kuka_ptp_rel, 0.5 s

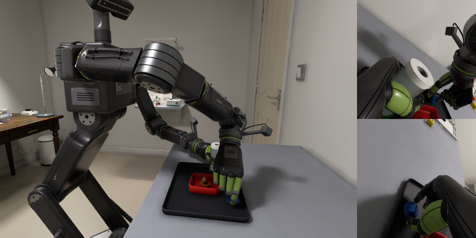R joints 88 28 -119 78 75 -93 150, 516 -275 26, -1 -1 -100, -9 -100 1, 17, tips 15 24 124, 15 70 126, 7 43 74, -10 40 66, -21 39 60. L joints 20 7 -49 84 16 -8 88, 490 -150 62, 10 -98 -15, -99 -10 0, 2, tips 12 -30 121, 18 -48 123, 4 -46 121, -13 -48 121, -28 -85 110. Torso joints 445. Base. Camera 435 -788 345, -13 97 -20, 99 14 0

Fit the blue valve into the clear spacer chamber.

R: PTP_REL {A1 -0.01, A2 -0.02, A3 0.00, A4 -0.05, A5 0.00, A6 0.01, A7 -0.03}
R: GRIP(7.3)
R: SET_thumb({thumb_x 0.0, thumb_y 6.8, thumb_z 0.1})
R: SET_index({index_x 1.1, index_y -8.5, index_z 0.2})
L: GRIP(0.0)
